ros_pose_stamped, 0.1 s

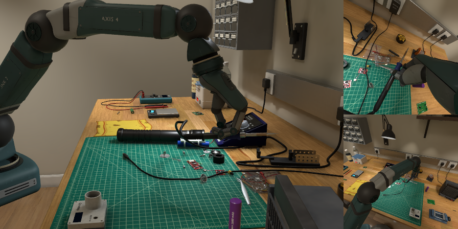R 270 -594 139, -4 27 -96, 23 -93 -28, 0, tips 43 53 117, 22 53 124, 6 38 108. Camera -331 -935 359, 76 60 -25, 61 -79 0
pose: {position: {x: 0.2704, y: -0.5938, z: 0.1390}, orientation: {x: -0.983, y: -0.118, z: 0.001, w: 0.140}}
gripper: {position: 0.0000}
thumb: {thumb_x: 0.0430, thumb_y: 0.0535, thumb_z: 0.1169}
index: {index_x: 0.0217, index_y: 0.0526, index_z: 0.1238}
middle: {middle_x: 0.0056, middle_y: 0.0384, middle_z: 0.1077}

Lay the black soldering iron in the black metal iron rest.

pose: {position: {x: 0.3220, y: -0.6017, z: 0.1377}, orientation: {x: -0.983, y: -0.137, z: -0.009, w: 0.118}}
thumb: {thumb_x: 0.0200, thumb_y: 0.0584, thumb_z: 0.1168}
index: {index_x: 0.0227, index_y: 0.0496, index_z: 0.1222}
middle: {middle_x: 0.0057, middle_y: 0.0383, middle_z: 0.1077}
